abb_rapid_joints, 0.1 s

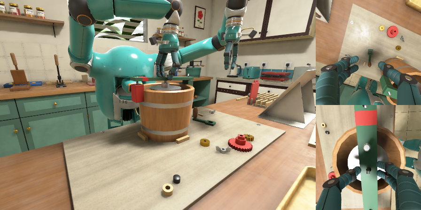R joints 146 26 -83 80 -62 96 67, 423 97 247, 3 -10 -99, -96 -29 0, 34, tips 0 -25 145, 12 26 146, -12 26 146. L joints 129 96 -75 99 -68 109 -19, 452 371 285, 1 -1 -100, 58 -82 1, 45, tips 0 32 145, 12 -30 147, -12 -31 146. Torso joints 385. Base. Camera 967 -123 296, -91 31 -28, 33 95 0
T_ROB_R: MoveAbsJ [145.7,26.2,-83.2,79.8,-62.1,95.6,67.3], vmax, fine, tool0;
T_ROB_R: g_MoveTo 34.0;
T_ROB_R: Set_thumb [0.0,-25.1,145.2];
T_ROB_R: Set_index [11.5,26.0,146.5];
T_ROB_R: Set_middle [-11.5,25.9,146.2];
T_ROB_L: MoveAbsJ [128.9,96.3,-74.6,99.4,-67.7,109.0,-19.0], vmax, fine, tool0;
T_ROB_L: g_MoveTo 44.8;
T_ROB_L: Set_thumb [0.0,31.5,145.4];
T_ROB_L: Set_index [11.5,-30.1,146.5];
T_ROB_L: Set_middle [-11.5,-30.7,146.5];
Set_torso [385.4];
Set_base [0.0,0.0,0.0];

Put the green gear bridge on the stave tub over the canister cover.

T_ROB_R: MoveAbsJ [144.9,27.4,-82.8,81.4,-62.3,94.1,67.7], vmax, fine, tool0;
T_ROB_R: g_MoveTo 19.2;
T_ROB_R: Set_thumb [0.0,-2.6,136.8];
T_ROB_R: Set_index [11.5,6.5,139.8];
T_ROB_R: Set_middle [-11.5,7.5,140.4];
T_ROB_L: MoveAbsJ [128.9,96.2,-74.6,99.4,-67.7,109.0,-18.9], vmax, fine, tool0;
T_ROB_L: Set_thumb [0.0,31.2,145.4];
T_ROB_L: Set_index [11.5,-29.7,146.5];
T_ROB_L: Set_middle [-11.5,-30.1,146.4];
